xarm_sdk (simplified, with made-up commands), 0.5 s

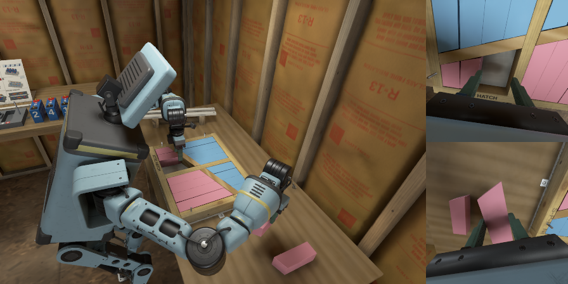R 541 -407 139, 0 0 -100, -38 92 0, 49. L 359 67 110, 1 0 -100, -3 -100 0, 63. Base. Camera 133 -809 843, 34 73 -59, 92 -40 4
right.set_servo_cartesian([541.2, -407.2, 138.8, -179.8, 0.0, -157.6])
right.set_gripper_position(375)
left.set_servo_cartesian([358.7, 66.9, 110.1, 179.8, -0.3, -1.8])
left.set_gripper_position(483)
base.move(0.0, 0.0, 0.0)

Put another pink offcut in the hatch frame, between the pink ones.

right.set_servo_cartesian([484.2, -273.0, 139.4, -180.2, 0.1, -114.0])
right.set_gripper_position(358)
left.set_servo_cartesian([377.2, 166.8, 109.6, 180.0, -0.2, 16.3])
base.move(0.1, 0.0, 0.0)
